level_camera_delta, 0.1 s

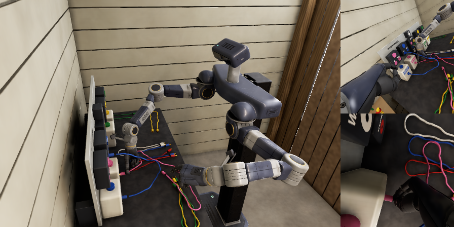R -217 946 970, -9 59 -80, 12 80 58, 0, tips 10 45 123, 19 56 126, 5 52 125, -11 43 56, -22 42 51. L 72 678 642, -21 94 27, 88 30 -37, 0, tips 32 -78 94, 29 -110 121, 5 -40 64, -10 -38 58, -22 -38 54. Base. Camera 1014, 1 51 86, 100 -2 0

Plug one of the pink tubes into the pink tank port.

R479498497499502502500t510531483i500479491m500484491r500500500l500500500 L499501500500500500500t500500500i500500500r500500501l500500500 B500500500
